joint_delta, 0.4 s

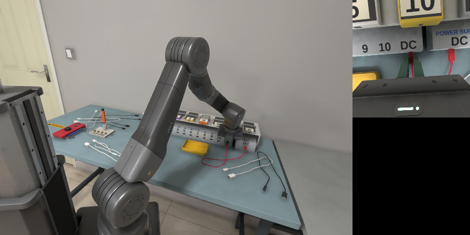R joints -40 41 79 15 39 -33, 545 368 37, 18 36 -91, 89 -45 0, 10. Torso joints 339. Base. Camera 143 -356 505, 15 91 -40, 99 -14 5

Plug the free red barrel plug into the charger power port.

R499501499499501502515 B500500500
